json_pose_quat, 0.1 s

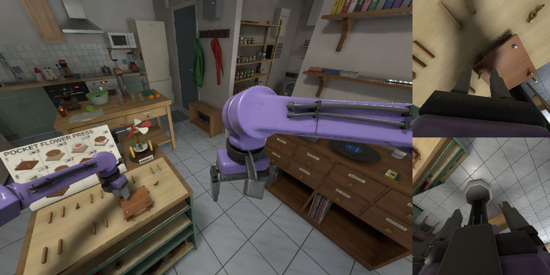R 340 -114 1227, 0 0 -100, 0 -100 0, 94. L 583 324 940, -1 0 -100, -37 -93 0, 42. Camera 137 -12 1537, 81 -11 -57, -14 -99 0
{"right": {"position": [0.340, -0.114, 1.227], "rotation": [0.000, -1.000, -0.001, 0.000], "gripper": 0.094}, "left": {"position": [0.583, 0.324, 0.940], "rotation": [0.000, -0.982, 0.187, 0.004], "gripper": 0.042}}

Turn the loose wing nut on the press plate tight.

{"right": {"rotation": [0.000, -1.000, 0.000, 0.000]}, "left": {"rotation": [0.001, -0.992, -0.124, 0.004]}}
